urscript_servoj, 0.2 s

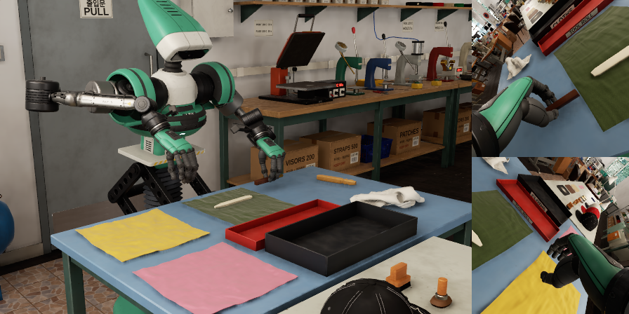R joints 54 100 -46 128 80 -52 27, 439 -336 147, 0 1 -100, 98 17 0, 40, tips 15 20 124, 21 74 126, 4 74 126, -12 75 122, -27 77 109. L joints 27 39 -38 136 19 -92 47, 412 105 44, 0 -1 -100, -99 13 0, 11, tips 15 -31 124, 24 -57 125, 7 -57 125, -10 -41 56, -22 -41 51. Torso joints 230. Base. Camera 1519 -1347 555, -64 73 -23, 76 65 -1
servoj([0.9431, 1.7487, -0.8049, 2.2403, 1.3989, -0.9000, 0.4689]) # right
rq_move(150) # right
set_thumb([0.015, 0.020, 0.124]) # right
set_index([0.021, 0.074, 0.126]) # right
set_middle([0.004, 0.074, 0.126]) # right
set_ring([-0.012, 0.075, 0.122]) # right
set_little([-0.027, 0.077, 0.109]) # right
servoj([0.4701, 0.6870, -0.6708, 2.3796, 0.3381, -1.6088, 0.8244]) # left
rq_move(226) # left
set_thumb([0.015, -0.031, 0.124]) # left
set_index([0.024, -0.057, 0.125]) # left
set_middle([0.007, -0.057, 0.125]) # left
set_ring([-0.010, -0.041, 0.056]) # left
set_little([-0.022, -0.041, 0.051]) # left
set_torso([0.230])
set_base([0.000, 0.000, 0.0000])

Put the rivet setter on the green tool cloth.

servoj([0.9432, 1.7495, -0.8054, 2.2403, 1.3998, -0.8990, 0.4683]) # right
set_middle([0.004, 0.075, 0.126]) # right
set_little([-0.027, 0.076, 0.109]) # right
servoj([0.5541, 0.5571, -0.7607, 2.3206, 0.2729, -1.6851, 0.8396]) # left
rq_move(255) # left
set_thumb([0.016, -0.044, 0.120]) # left
set_index([0.023, -0.052, 0.123]) # left
set_middle([0.006, -0.050, 0.122]) # left
set_ring([-0.010, -0.043, 0.055]) # left
set_little([-0.021, -0.041, 0.051]) # left
